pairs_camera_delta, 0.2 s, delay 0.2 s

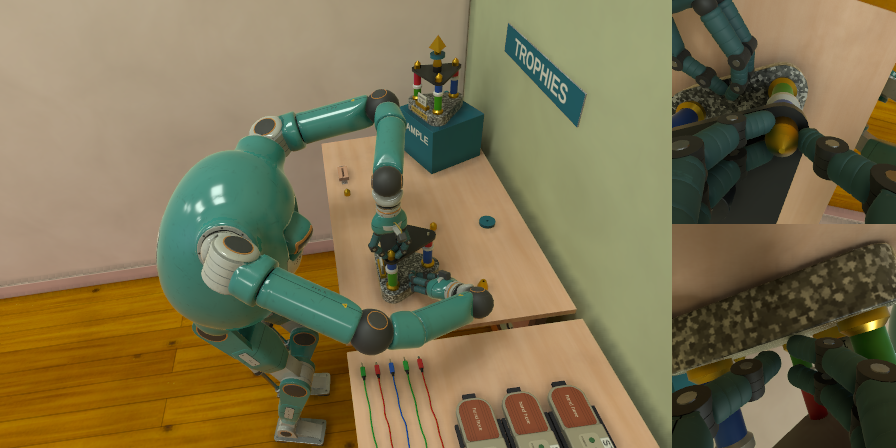R 228 148 1299, -46 -16 88, -89 17 -43, 4, tips 0 -11 146, 12 10 147, -12 10 147. L 143 75 1218, 11 74 67, -95 28 -15, 14, tips 0 17 145, 12 -14 147, -12 -14 146. Base. Camera 1056, -11 -74 -66

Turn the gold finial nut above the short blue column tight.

R: position x=+0 y=+6 z=+4 rotation rx=-0.4 ry=+0.4 rz=-0.3 grip=-4 thumb thumb_x=+0 thumb_y=+0 thumb_z=+0 index index_x=+0 index_y=-7 index_z=-3 middle middle_x=+0 middle_y=+0 middle_z=-1 | L: position x=-1 y=-1 z=+1 rotation rx=+5.7 ry=+36.8 rz=+33.4 grip=-14 thumb thumb_x=+0 thumb_y=-12 thumb_z=-5 index index_x=+0 index_y=+12 index_z=-5 middle middle_x=+0 middle_y=+12 middle_z=-5 | base forward=+0 left=+0 turn_left=+0.0
